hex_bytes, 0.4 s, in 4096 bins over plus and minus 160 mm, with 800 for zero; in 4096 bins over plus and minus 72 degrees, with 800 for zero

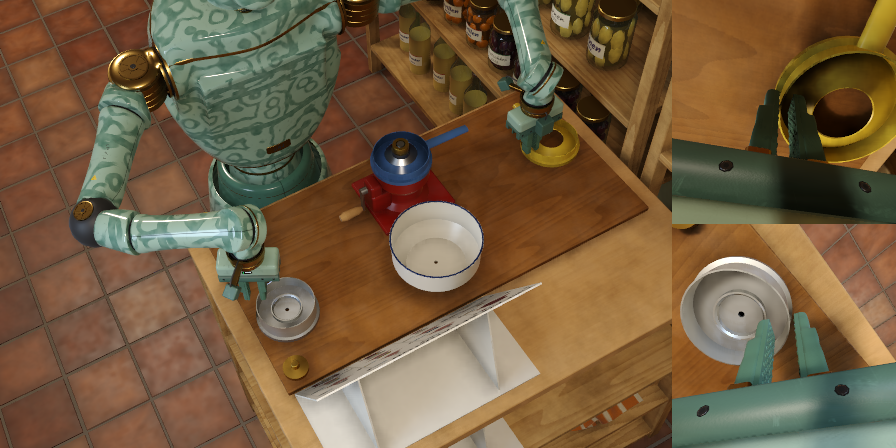R -276 1429 884, -4 100 -1, -100 -4 2, 20. L 298 1488 1264, 0 100 0, 88 0 48, 11. Base. Camera 1533, -7 81 59, 100 8 0

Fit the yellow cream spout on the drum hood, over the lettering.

800800800800800800D2080380180A800800800FFF800800800
